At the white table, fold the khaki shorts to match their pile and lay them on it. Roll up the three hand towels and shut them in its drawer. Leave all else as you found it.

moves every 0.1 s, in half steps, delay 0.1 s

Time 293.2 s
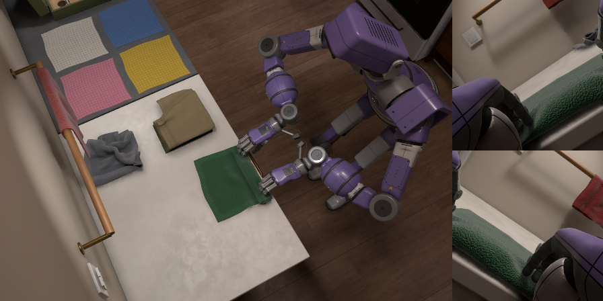C564 R523901442457586474423450460045t515517624i521577625m504577625r488577622e547862538 L540901406454586480577550540045t515483624i521423626m504423625r487422621e636864373

R502510503489500519500 L504508502491500518500
R505514504486500529500 L507514503486500529500e516524513
R508514504482500531500 L508514504483500533500e516526516
R507516503482500534500r500499501 L508514504482500534500i500501499e513530520
R505516504483500533500 L507514503482500534500e512530521
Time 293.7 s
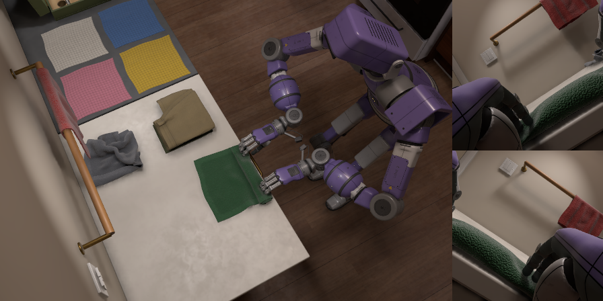C564 R524903442438569464439428468046t515517624i521578625m503578626r488578621e552868539 L541903407435570470562572532046t515483624i521423626m503423626r487422621e639869376

R507514503484500530500m501499499 L507514503484500530500m501501499e506526520
R507510503487500523500i500498500 L508510504488500522500
R509508503491500516500 L508506504491500516500
R508504504 L508502504
R508502504i500497500 L509500506
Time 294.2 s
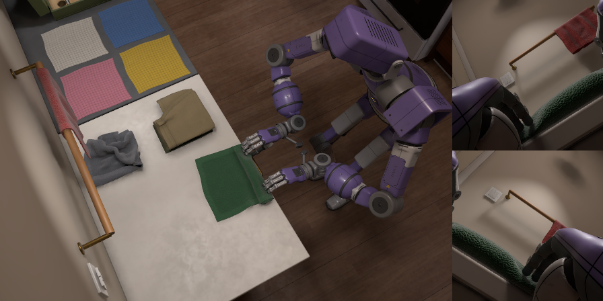C564 R525904443426553457453415475046t515517624i521578626m504578625r488578622e556873538 L543905408423553464547585524045t515483624i521424625m504423625r487422621e641874380

R508502504m500498500r500498499 L509500506
R508502504 L508500504
R508502504e497496499 L509500503
R508502504m500498499 L509500503
R507502503 L508500504
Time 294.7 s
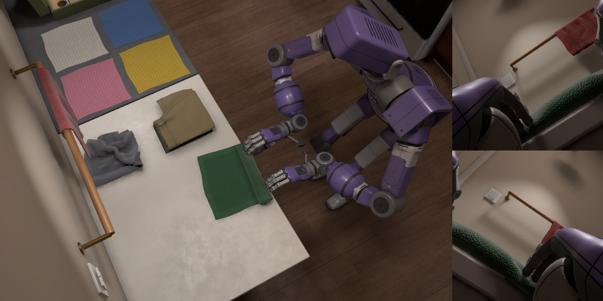C564 R527904444427553457453415475045t515517624i521577626m504577625r488577621e556873538 L545904409423553464547585524045t515483624i521424625m504423625r487422621e642874380

R505502504 L505500504
L504500502
Rr499500500
hold
Rm499498500
R500500500t500505500i500494500m500495500r500495500 Lt500495500i500504500m500504500r500505500
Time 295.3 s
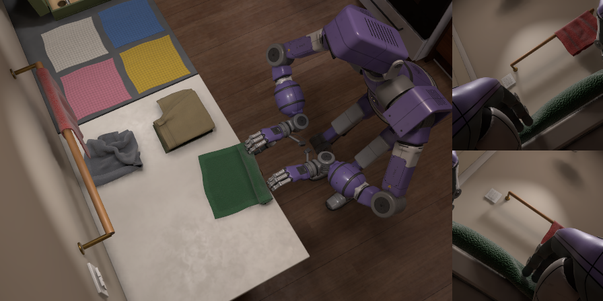C564 R528905444427553458453415475045t515517624i521576626m504577625r487577621e556873539 L546905409423553464547585524045t515483624i521424625m504423625r487422621e643875380

R499498498 L497498499
R499496498t500505500i500494500m500495500 L496496498i500504500m500504500r500505500
R499496498t500504500i500493499m500495500r501495500 L497494499t500496500i500504500m500504500r500504500
R497496499t500504500i500493499m500495500 L499496498m500504500r500504500
Rt500504500i500493500m500495500r500496500 L499496498t500497500i500504500m500504500r500504500
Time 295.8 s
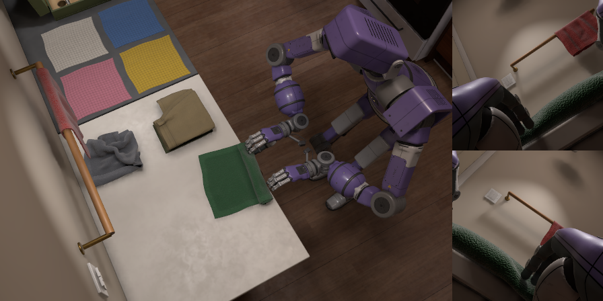C564 R528903444427553458453415475032t515524625i521570626m504571625r488571621e556873539 L546904409423553464547585525032t515477624i521430625m504430625r487430621e642874380

R496498498t500504500m500495500r500495500 L497496499t500497500i500503500m500504500r500504500
R496496498t500504500i500494500m500495500 L497496499t500496500i500503500m500504500r500504500
R496496498t500505500i500492499m500494500r500495500 L497496499t500496500i500503500m500504500r500504500
R497496499t500505500i500492499m500494500r500495500 L499496498t500496500i500503500m500504500r500504500
R497496499t499504500i500492499m500494499r500495500 L498496497t500496500i500503500m500504500r500504500
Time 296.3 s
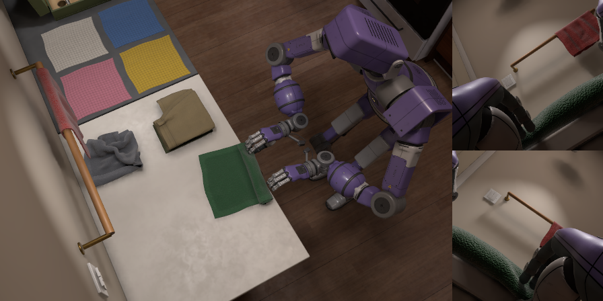C564 R527902444426553458453415475019t516530625i521563626m504565626r487565622e555872539 L545902409423553464547585524022t516472624i521435625m504436625r487436621e642874379

R496498498t499505500i500493499m500493499r500495500 L496494498t499496500i500504500m500504500r500504500
R496498498t499505499i500493499m500493499r500494500 Lt499496500m500504500r500504500
R497496499t500506499i500493499r500494500 L497496499t500496500i500504500m500504500r500504500
R497496499t500507499i500493499m500493499r500494500 L497496499t500496500i500504500m500504500r500504500
R496496498t499502500i500493500m500493499r500493499 L497494499t500496500i500504500m500504500r500504500
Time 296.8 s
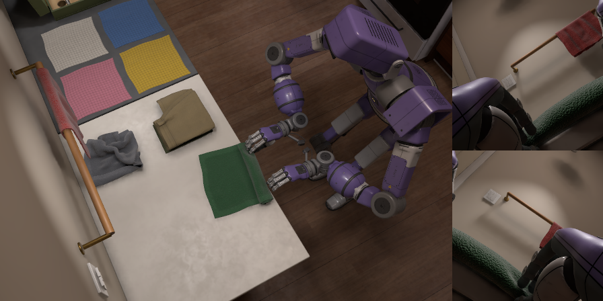C564 R526901443427553458453415475010t516532625i521556626m504559627r487558623e555872539 L544901409423553464547585524009t515466624i521441625m504443625r487443621e642873379

Ri500493499m500492498r500493499 L499494498t500496500i500504500m500504500r500504500
R499498498i500491498m500492498r500493499 L499496498t500496500i500504500m500504500r500505500
R499496498m500492499r501493499 L499496498t500496500i500504500m500504500r500505500
Rm501492499r501493499 Lt500496500i500504500m500504500
R497498499m501491498 L500496500t500496500i500504500
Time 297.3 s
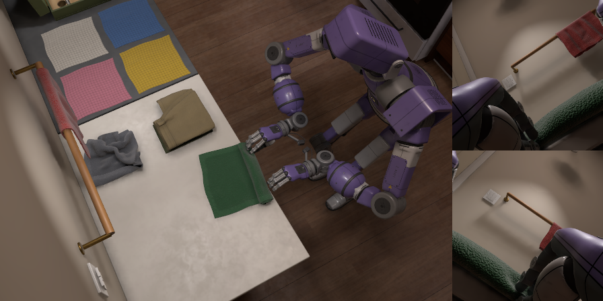C564 R526900443427553458453415475008t516529626i522551626m503554627r487551623e555872539 L544900408423553464547585524000t515460624i521446625m504448625r487449621e642873379

Rt499512497i499495498m501495497 L500498500t500497499i500501500m499500500
Rt499518495i498492497m500494496 Lt501492497i500504498m500502499
Rt500523493i498489496m500493496 Lt501487495i499507497m500504498
Lt501489497m500504499
Rm501494497 Lt500498499i500503499m500501500
Li500503499
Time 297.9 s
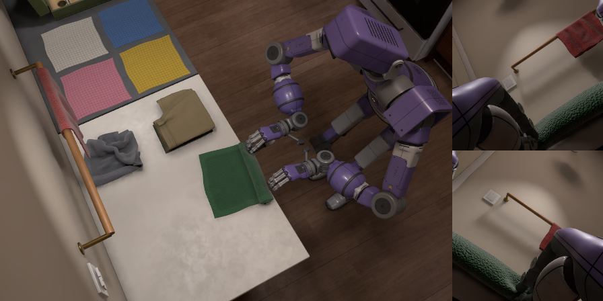C564 R526900443427553458453415475004t517532625i521551626m503552626r487549623e555871539 L544900408423553464547585524000t515457624i521447625m504450625r487449621e642873378

R497500499502500496500 L497498499502500496500t501498499
R497498499506500491500 L497496499504500492500
R496496498507500486500 L496494498507500486500e495486489
R493494497508500480500 L496494498511500481500
R493494497512500478500 L496494498512500478500
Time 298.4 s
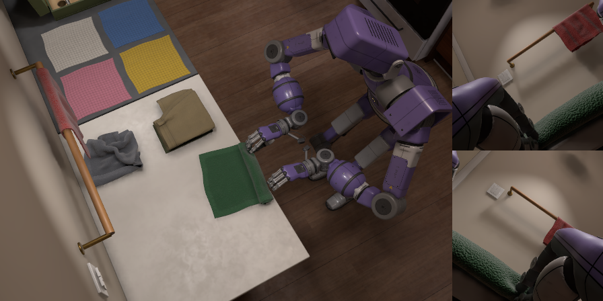C564 R526899443432562461445422471004t517532625i521551626m504552626r487549622e553869540 L544899408429562467555578529000t515458624i521447625m504450625r487449621e641871377

R493492497513500477500e480478499 L493492497513500477500
R492492496514500474500e479476497 L492492496512500475500
R492494496514500474500e483478497 L492492496512500475500
R492492496512500475500e484478494 L493492497513500477500
R492494496512500475500e483478492 L492492496513500477500
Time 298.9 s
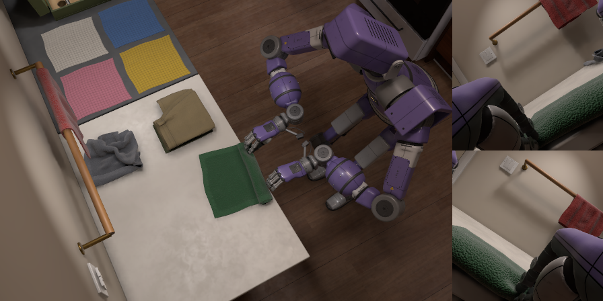C564 R525898442449580469429440463004t517532625i521550626m504551626r488548622e549864540 L543898408445580475571560537000t515458624i521447625m504450625r487449621e638866373

R491494494513500477500e483478492 L492494496512500475500
R491494494515500476500e483476490 L492494496514500474500
R489494495514500474500e482476488 L491494497514500474500
R489496495512500475500e482476488 L489494495514500474500
R489496495512500475500 L489496495514500474500
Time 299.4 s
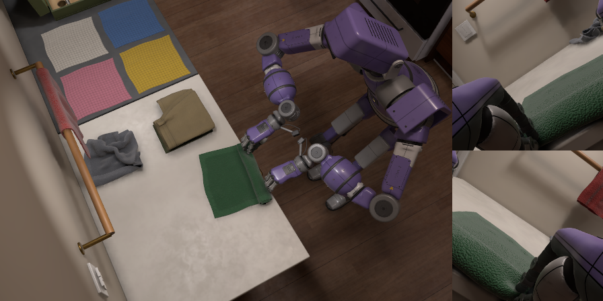C564 R523897441468593480418462457003t516532625i521550625m504551626r488547622e544858537 L541897407466593486582537543000t515458624i521447625m504450625r487449621e633860371

R489494495512500475500 L488496493513500477500t501495499i500503499r500504500
R489496495514500474500 L489496495513500477500t501490497i500506498m500502499
R488498493513500477500 L488496493513500477500t501486495i499508497m500503498e473474496
R488498493513500477500 L488496493512500475500
R488498493514500474500 L487496492512500475500
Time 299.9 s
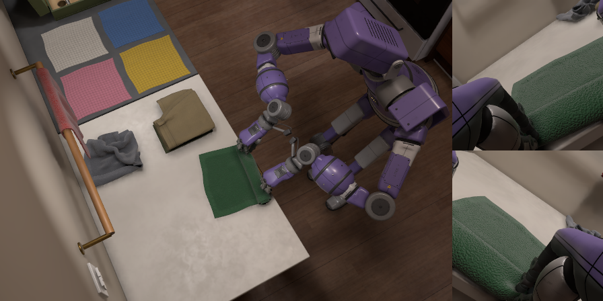C564 R521896440490599491412487454003t516532625i521549625m504550625r488547622e540852532 L539896406487599497588512546000t515456623i521447625m504451624r487453621e626854370

R486498493512500475500 L487498492513500477500
R484498491512500475500 L486500493513500477500
R486498493513500477500 L486498493512500475500
R486498493513500477500 L486500493512500475500
R486502493514500474500e492480467 L484500491514500474500
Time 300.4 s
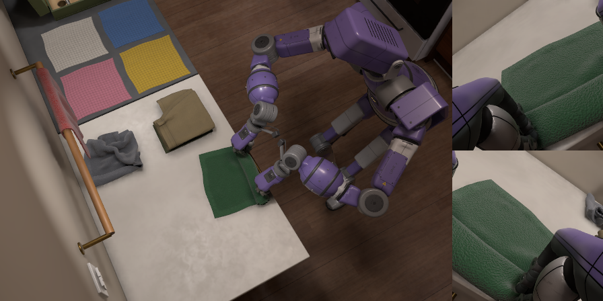C564 R518896439513599503412513454003t516532625i521549625m504550625r488547622e538848525 L536896404510599509588487546000t514456623i520447625m504451624r487453621e618850373

R484502491514500474500 L484500491514500474500
R482502491514500474500 L482500491514500474500
R481502489514500471500 L482504491514500471500
R481502489515500473500 L481502489515500473500
R479502490514500474500 L481502489514500474500
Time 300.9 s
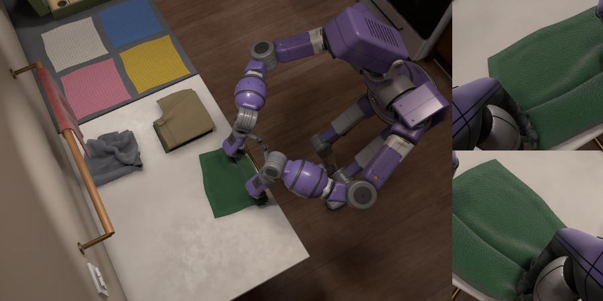C564 R514896437538591516419541458002t516532625i521549625m504549625r488547622e537844512 L532896402535591523581458542000t514456623i520447625m504451624r487453621e607846379

R479504490512500478500 L478502488512500478500
R478504488511500481500 L478504488509500482500
R478504488510500486500 L479504487507500486500
R478502488506500491500 L479504487505500489500
R478504488504500492500 L477504487504500492500
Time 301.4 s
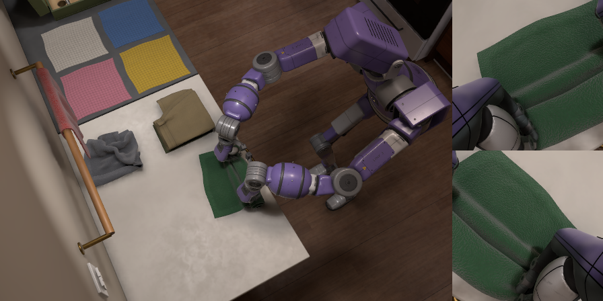C564 R509896434554581524428559462002t516532625i521549625m504549625r488547622e539840497 L527896399550581531572441537000t514456623i520447625m504451624r487453621e596842389

R477506487503500493500 L475506488503500493500
R478506488502500496500 L478506488
R481506493 L483506490501500497500
R486504493 L487504492
R489504495 L491504497
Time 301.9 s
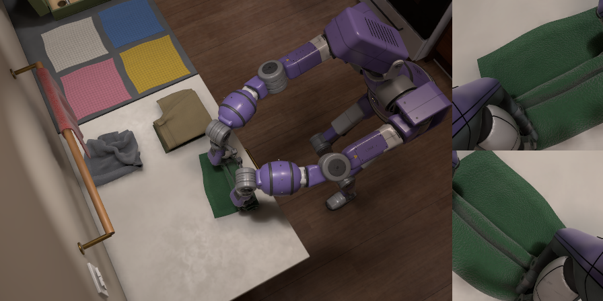C564 R504897432556579525430561463002t516532626i521549625m504549624r488547621e544836484 L522897397553578532570438536000t514456623i520447625m504451624r487454621e588837400

R493504497500500500500
L499502498
L499502498
hold
hold
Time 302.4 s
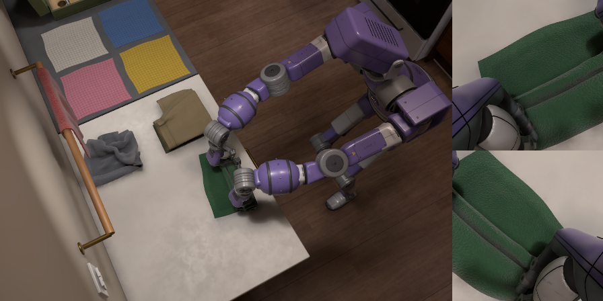C564 R504897431556579525430561463002t516531626i521549625m504549624r488547621e545835482 L522897397553579532570438536000t514456623i520447625m504451624r487454621e587836401

R500500500498500504500 L502502499497500502500
R504500502497500509500 L504502502496500505500
R509500506493502514500 L507502503496498508500
R513500508489502519500 L511500505495498511500
R514500510488500522500 L513502506494500513500
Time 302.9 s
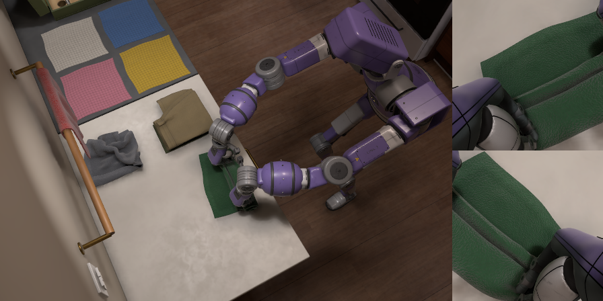C564 R505897432547585521424552461002t516532625i521549625m504549625r488547621e539840495 L523897397548583529573444539000t514456623i520447625m504451624r487454621e592840393

R517500510487500523500e484514576 L516502506493500514500e540518452
R518500509487500523500 L514502507493500514500e537512458
R519500511487500523500 L514500507493500514500
R518500509487500523500 L514502507493500514500
R518500509487500523500 L514502507493500514500
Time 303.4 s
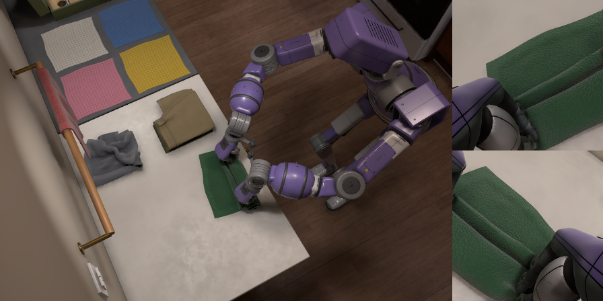C564 R508896434527596511415529456002t516532625i521549625m504550625r488547621e537844513 L526897399536591522580458542000t514456623i520447625m504451624r487454621e602844383

R518502509487500523500 L514502507494500513500
R517502510487500523500 L513500506494500513500
R518504509487500523500 L512502507493500514500
R518502509487500523500 L513500508493500514500
R518504509488500522500 L514500507492500513500
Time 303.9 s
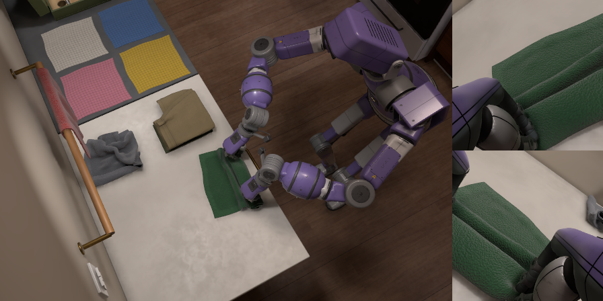C564 R511897435504600499412503454002t516533625i521550626m504550625r488547622e538848524 L529897400523596516585472544000t514456623i520447625m504451624r487454621e610847377

R517504510488500522500 L513502506492500513500
R517506510487500523500e508514530 L512502507493500514500
R518506509487500523500e509514528 L512502507494500513500
R518506509487500523500 L512502507494500513500
R517508510487500523500 L512500507493500514500
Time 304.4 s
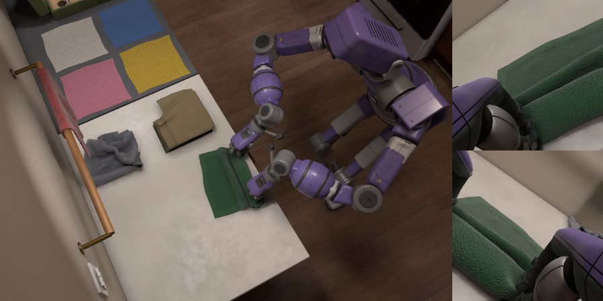C564 R515897437483598487414479454002t516533625i521550626m504551626r488547622e540852531 L532898402510599510588486546000t514456623i520447625m504451624r487454621e616849374

R516508509489500519500 L512500507493500512500
R514508507491500516500 L511502505494500509500
R511506505493500512500 L507502503496500508500
R508506504496500508500 L504502502
R504506502498502504500 L501502502499500503500
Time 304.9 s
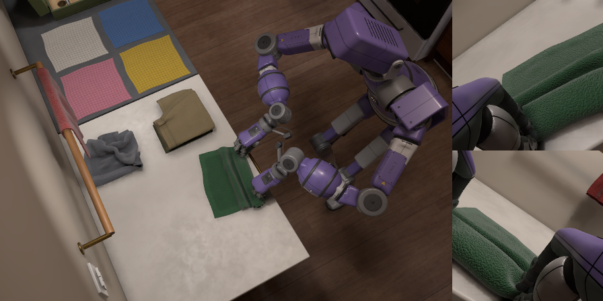C564 R517898438469593480418463456002t516534625i521551626m504552626r488547622e543856534 L534898403502600505589496546000t514456623i520447625m504451624r487454621e620851372

R501504502
R501504502500500500500 L500500500
hold
hold
R501502502i499489496r499500500 L500496500t502489496i500508497r500499500
R501500502t499507498i500501500m500505500r499510502 L500490500498500501500t501497498i500501499m500496500r499493501
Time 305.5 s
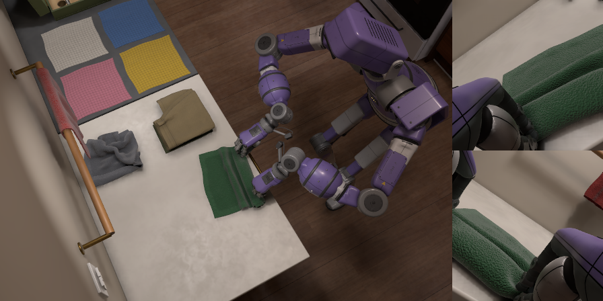C564 R517898438468593480418462457002t516534625i522551626m504551626r487548622e543857534 L534897403501600505589497546000t514456623i521447625m504451624r487453621e620851372

R501498502501500497500t499486500i500522502m500521501r498525502 L500486500t501513501i501488501m499483502r499483502e499488496
R501496502t499472500i500533501m500532501r498537500 L500486500499500503500t500524501i500484501m500479502r500473502
R500496500t499470500i499535499m500533499r500533498 L500488500499500503500t500524501i500482500m501486500r500482500
R500496500501500497500t499481499i499522497r502518498 L500488500t500515500i500488499m501489499r501492498
R500494500t500493499i499509498m500508498r502507499 L500488500498500501500r501496498
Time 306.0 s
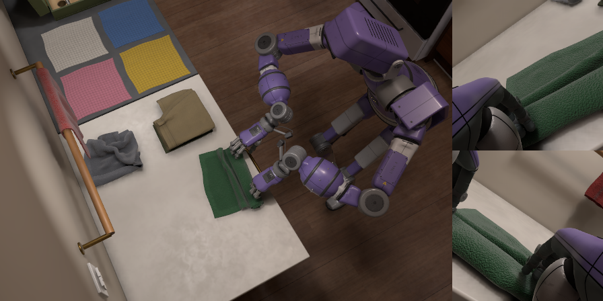C564 R518897439470593480417464456067t515506625i521587626m504588626r486588622e543856535 L534894403499600504589499546035t515479624i521428625m504430625r487429622e620849371

R500494500502502499500 L500488500
R500496500503502498500 L500490500
R500496500502500496500 L500490500
L500492500
R500496500501500497500 L500492500
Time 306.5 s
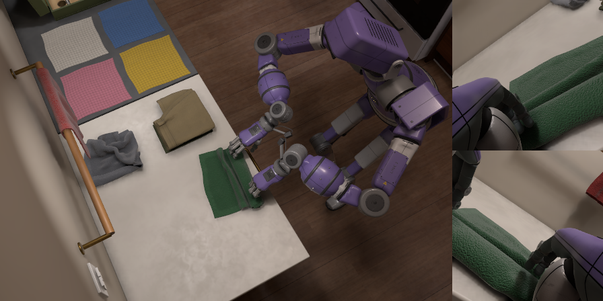C564 R518896439472594482416467457070t515504624i521589625m504590625r487589622e542855534 L534891403499600503589499546040t515481624i521426625m504426625r488425621e620848371

R500496500501500497500 L500492500
R500496500502500496500 L499492498
R500496500502500496500 L497492499
R499496498502500496500 L498492501
R499498498502500496500 L500492500
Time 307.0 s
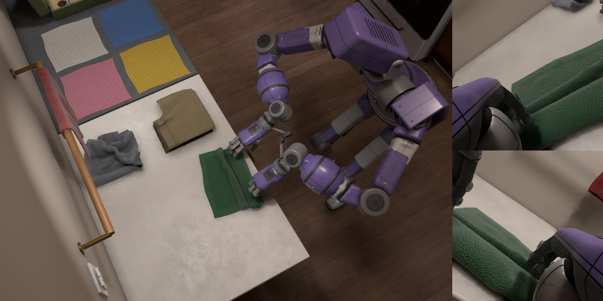C564 R518895439475595483415470456070t515504624i521589625m504590625r487589622e541854534 L533889403499600503589499546040t515481624i521426625m504426625r488425621e619847371

R498498501502500496500 L500492500
R498498501502500496500 L500494500
R498496501502500496500e493488497 L498494501
R500498500502500496500 L497494499
R499498498502500496500 L499496498
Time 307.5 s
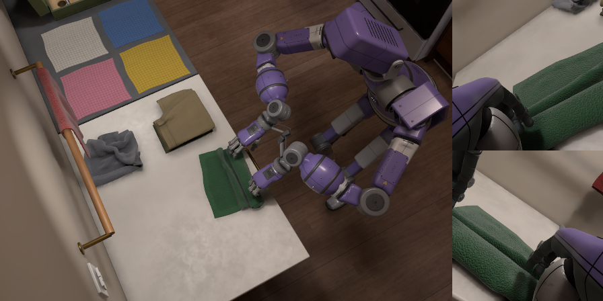C564 R518894439479597485414474455070t515504624i521589625m504590625r487589622e540852533 L533887403499600503589499546040t515481624i521426625m504426625r488425621e619847371

R499498498502500496500
R500498500
L500500500
hold
hold
R496496498502500496500 L497498499
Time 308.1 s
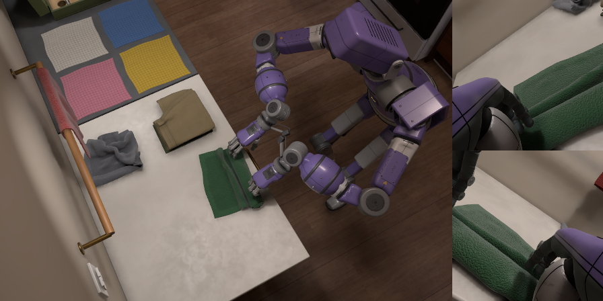C564 R518894439480597486414476455070t515504624i521589625m504590625r487589622e540852533 L533887403499600503589499546040t515481624i521426625m504426625r488425621e619847371

R492490496503500493500 L495496496
R488482493505500489500 L491496494
R486478493507500486500 L489494495
R484474491509500484500 L487492494
R484474491509500484500 L486492493
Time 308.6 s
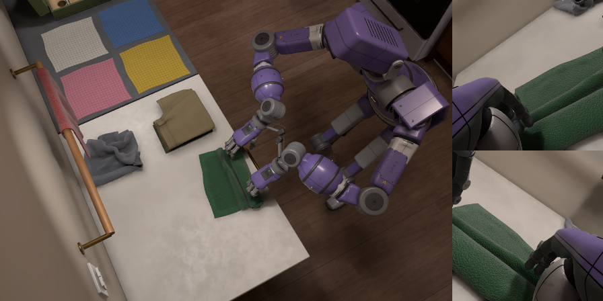C564 R515889437491599491412488454070t515504624i521589625m504590625r487589622e538847529 L531885401499600503589499546040t515481624i521426625m504426625r488425621e617846371

R484476491509500484500 L488494493
R486480493508500487500 L491496494
R491486494504500492500 L492498496
R495490496501500494500 L496498498
R497496499 L498498501
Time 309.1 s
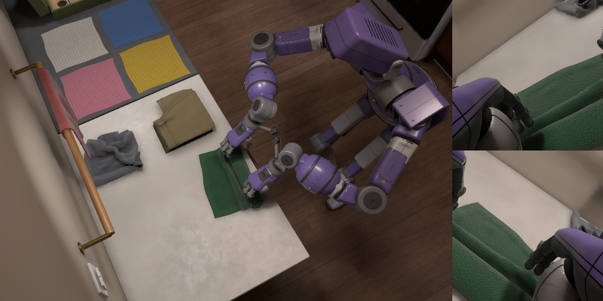C564 R512885436501600496411499454070t515504624i521589625m504590625r487589622e536843525 L528884400499600503589499546040t515481624i521426625m504426625r488425621e616845372

R498498501502500499500
hold
hold
R491502497t500503500i500497500m500497500r500498500 L491500494
R481502493500502500500t500509500i500491500m500491500r500492500 L482500491499502503500
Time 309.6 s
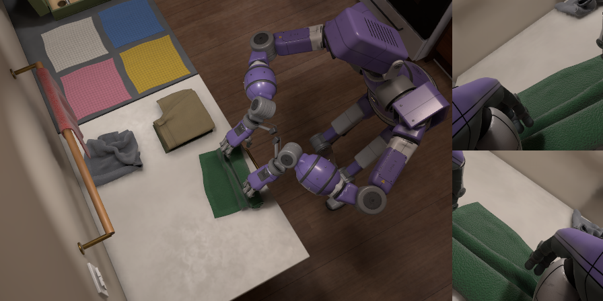C564 R512884436502600497411500454069t515504624i521589625m504589625r487589622e536843524 L528884400499600503589499546040t515481624i521426625m504426625r488425621e616845372

R472500490500504500500t500512500i500488500m500488500r500489500e498492487 L469502487501504502500e487490506
R463500488500506500500t500512500i500489500m500488500r500488500e498490482 L460502483500506500500
R458502487498508501500t500505500i500498500m500499500r500494500e498494479 L456502481500508500500
R455504487498508501500t501517497i500491498m500496499r500496500 L453504481500508500500
R457504486500508500500t500501500i500498500m500498500 L453502481500506500500
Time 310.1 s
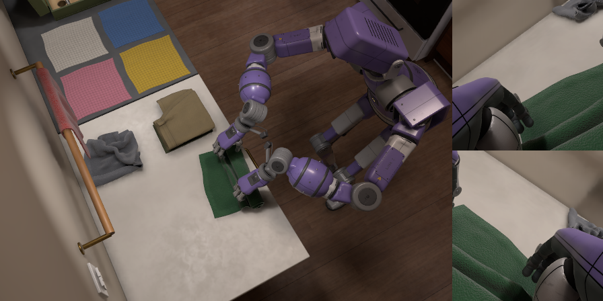C564 R502885433502600497409500459042t516520624i521576625m504578625r487576622e536842519 L517885395499600504591499541040t515481624i521426625m504426625r488425621e610843375

R458504487500508500500t500507499i500494500m500496500 L454502482498506501500
R461504488500506500500t499494501i500502501m500499501 L454504482499508503500
R459506486498506501500 L453506483501508502500
R461508488499508503500 L456508484500506500500
R461508488501508502500 L456508484498506501500
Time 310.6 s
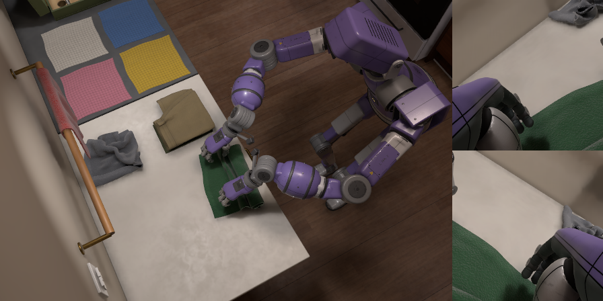C564 R490887429501600497406500466040t515520624i521574625m504575625r487575622e536841512 L504887390499600504594499534040t515481624i521426625m504426625r488425621e602842382

R462508490500508500500 L456508484498508501500
R463510488498508501500 L453512483500508500500
R463516488498508501500 L448516484500508500500
R463520488500508500500 L448520484499508503500
R470524491501508502500 L461524488499506503500
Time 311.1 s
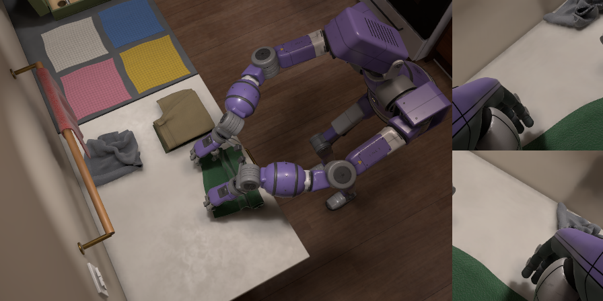C564 R480890426502600497404501472040t515519624i521574625m504575625r487575622e538841503 L492890387499600504596500527040t515481624i521426625m504426625r488425621e590838396

R481526493 L473526492498504501500
R489528498 L488528496
R494528499500502500500 L498522501
R499524498 L501514497
R502512499
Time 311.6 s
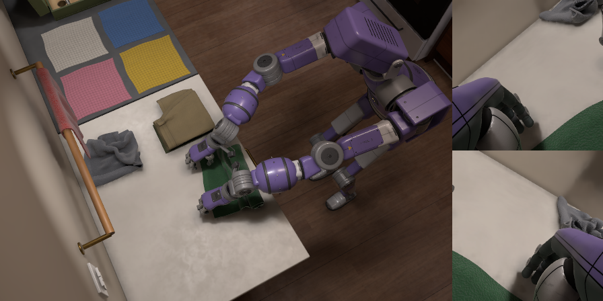C564 R478897425501600497403500475040t515519624i521574625m504575625r487575622e540843498 L488896386499600503597500526040t515481624i521426625m504426625r488425621e583835408

L500500500e502502496
Re498496504
hold
L500500500500502500500
hold
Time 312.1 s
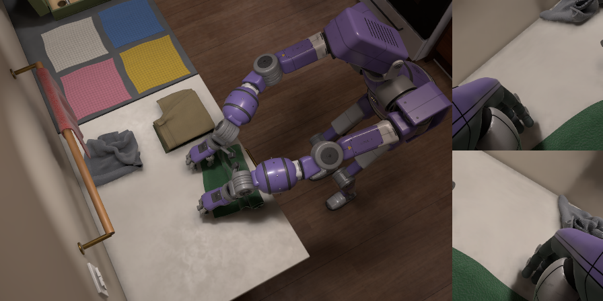C564 R478898425501600497403500475040t515519624i521574625m504575625r487575622e539843498 L489896386499600503597500525040t515481624i521426625m504426625r488425621e584836408

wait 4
R500498500
hold
hold
hold
R500502500 L501502502
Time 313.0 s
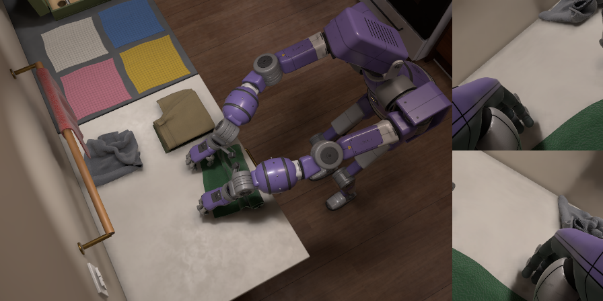C564 R478897425501600497403500475040t515519624i521574625m504575625r487575622e539843498 L488896386499600503597500525040t515481624i521426625m504426625r488425621e584836408

R500506500 L501508502
R500508500 L503512501
R500510500 L501508502
R500510500
R502508499 L500500500
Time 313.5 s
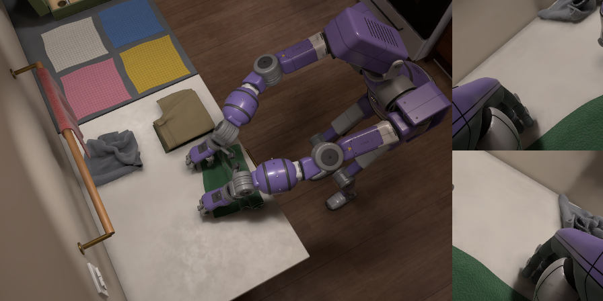C564 R478899425501600497403500475040t515519624i521574625m504575625r487575622e540844498 L489897386499600503597500525040t515481624i521426625m504426625r488425621e584837407

hold
hold
hold
L501500502 B501500500
R504500502 L504500502 B502500500
R507500503 L508502502 B504500500
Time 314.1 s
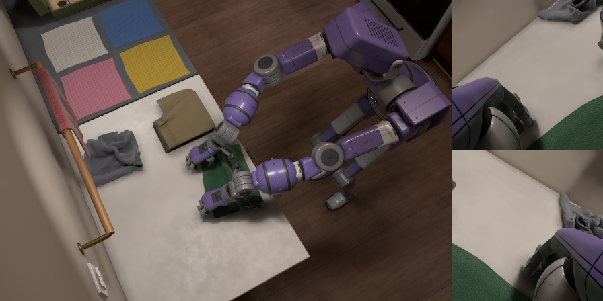C564 R478900425501600497403500475040t515519624i521574625m504575625r487575622e539844498 L489897386499600503597500525040t515481624i521426625m504426625r488425621e585838405

R511500505 L512500504 B506499500
R514500507 L516502506 B509499500
R518502509 L518500509 B511499500
R521502510 L521502510 B512499500
R524500510 L526502509 B513499500
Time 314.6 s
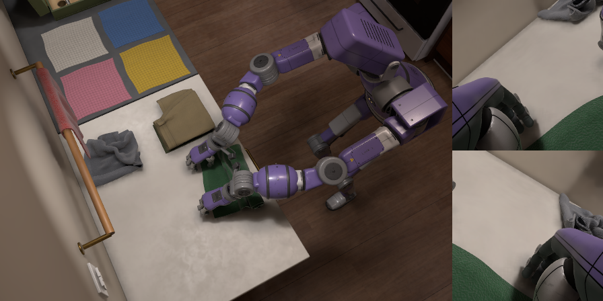C564 R478900425501600497403500475040t515519624i521574625m504575625r487575622e534846502 L489897386499600503597500525040t515481624i521426625m504426625r488425621e588843392

R527500511 L527500511 B514499500
R528500513e495500528 L528500513 B515499500
R529500512 L528500513 B515499500
R529500512 L529500512 B516499500
R531500513 L531500513e525502473 B516499500
